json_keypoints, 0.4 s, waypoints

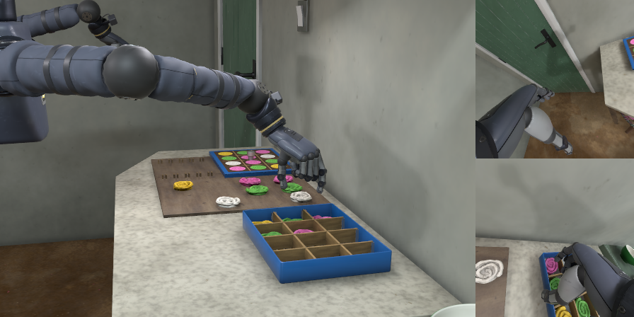R 650 -385 84, 7 7 -100, 75 -67 0, 44, tips 15 7 124, 15 87 125, 6 43 74, -10 40 66, -22 39 60. L 380 479 265, 0 0 -100, -88 -48 0, 96, tips 15 12 123, 21 -106 124, 4 -106 125, -13 -107 122, -28 -104 102. Base. Camera 148 -1454 436, 31 92 -24, 95 -32 0
{"right": {"points": [642.0, -393.4, 203.7, 626.1, -363.6, 84.2, 673.4, -406.0, 84.3], "thumb": [14.6, 6.7, 124.1], "index": [14.8, 87.1, 125.3], "middle": [6.2, 43.3, 73.9], "ring": [-10.1, 40.4, 66.2], "little": [-21.6, 39.5, 59.7]}, "left": {"points": [380.5, 479.7, 385.3, 329.4, 451.6, 265.4, 431.2, 507.1, 265.2], "thumb": [15.1, 12.0, 123.1], "index": [21.1, -105.7, 124.2], "middle": [4.0, -106.2, 125.3], "ring": [-12.5, -106.9, 121.5], "little": [-28.1, -104.4, 102.2]}, "base": [0.0, 0.0, 0.000]}

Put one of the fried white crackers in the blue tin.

{"right": {"points": [703.2, -270.3, 185.9, 684.7, -244.6, 65.9, 722.0, -296.1, 66.0], "thumb": [14.7, 6.3, 124.1], "index": [14.8, 87.3, 125.3], "middle": [6.3, 43.5, 73.3], "little": [-21.1, 39.5, 59.4]}, "left": {"points": [380.4, 479.9, 385.2, 329.3, 451.7, 265.4, 431.1, 507.2, 265.1]}}
